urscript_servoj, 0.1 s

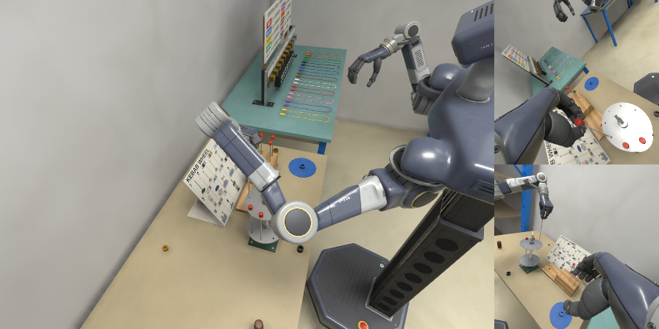R joints 85 66 -35 109 116 -102 -2, 332 -291 1233, 0 42 -91, 79 55 26, 50, tips 15 14 124, 21 80 125, 4 79 126, -12 80 122, -28 82 109. L joints 47 87 -57 63 110 -106 -65, 513 260 1182, 0 -2 -100, 0 100 -2, 7, tips 15 -34 124, 23 -55 125, 6 -56 126, -10 -43 56, -22 -42 51. Torso joints 646. Base. Camera 165 760 1753, 41 -58 -71, -84 -55 -4
servoj([1.4842, 1.1592, -0.6025, 1.8984, 2.0258, -1.7747, -0.0297]) # right
rq_move(121) # right
set_thumb([0.015, 0.014, 0.124]) # right
set_index([0.021, 0.080, 0.125]) # right
set_middle([0.004, 0.079, 0.126]) # right
set_ring([-0.012, 0.080, 0.122]) # right
set_little([-0.028, 0.082, 0.109]) # right
servoj([0.8248, 1.5241, -0.9883, 1.0979, 1.9170, -1.8482, -1.1320]) # left
rq_move(237) # left
set_thumb([0.015, -0.034, 0.124]) # left
set_index([0.023, -0.055, 0.125]) # left
set_middle([0.006, -0.056, 0.126]) # left
set_ring([-0.010, -0.043, 0.056]) # left
set_little([-0.022, -0.042, 0.051]) # left
set_torso([0.646])
set_base([0.000, 0.000, 0.0000])

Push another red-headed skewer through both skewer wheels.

rq_move(123) # right
set_index([0.021, 0.079, 0.126]) # right
servoj([0.8303, 1.5147, -0.9878, 1.0943, 1.9136, -1.8484, -1.1451]) # left
rq_move(255) # left
set_thumb([0.017, -0.050, 0.119]) # left
set_index([0.022, -0.047, 0.122]) # left
set_middle([0.006, -0.049, 0.122]) # left
set_ring([-0.011, -0.043, 0.056]) # left
set_base([0.000, 0.000, 0.0001])
